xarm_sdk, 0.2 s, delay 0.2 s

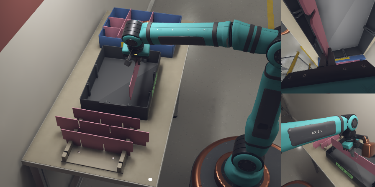R 609 -141 153, 3 -38 -93, 100 7 0, 2. Camera 316 1070 1155, 16 -70 -69, -97 -23 0
arm.set_servo_cartesian([608.8, -141.2, 153.2, -180.0, 22.2, 93.8])
arm.set_gripper_position(16)

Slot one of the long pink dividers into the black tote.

arm.set_servo_cartesian([607.3, -148.0, 151.9, -179.7, 22.5, 92.7])
arm.set_gripper_position(0)
